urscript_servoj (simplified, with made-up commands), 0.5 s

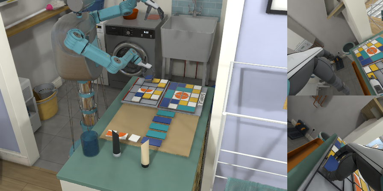R joints 55 2 -84 78 6 -90 91, 505 10 60, 17 -9 -98, 95 -26 19, 48, tips 15 14 124, 21 78 125, 4 78 125. L joints 103 9 -54 72 55 -108 49, 538 62 497, 0 0 -100, -100 0 0, 96, tips 15 12 123, 21 -106 124, 4 -106 125. Torso joints 497. Base. Camera 550 -1942 1084, -4 85 -52, 100 4 -1
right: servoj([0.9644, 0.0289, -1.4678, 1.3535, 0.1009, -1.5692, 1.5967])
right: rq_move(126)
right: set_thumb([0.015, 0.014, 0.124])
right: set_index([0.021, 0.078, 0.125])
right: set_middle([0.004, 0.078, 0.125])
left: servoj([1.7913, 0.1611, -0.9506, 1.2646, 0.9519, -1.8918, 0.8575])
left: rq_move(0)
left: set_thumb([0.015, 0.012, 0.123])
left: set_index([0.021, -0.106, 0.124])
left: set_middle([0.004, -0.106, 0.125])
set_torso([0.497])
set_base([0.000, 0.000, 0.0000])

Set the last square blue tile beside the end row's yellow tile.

right: servoj([0.9532, 0.0075, -1.4908, 1.3101, 0.0693, -1.5582, 1.6078])
right: rq_move(165)
right: set_thumb([0.016, 0.031, 0.121])
right: set_index([0.020, 0.067, 0.124])
right: set_middle([0.004, 0.071, 0.124])
set_base([0.000, 0.000, -0.0001])
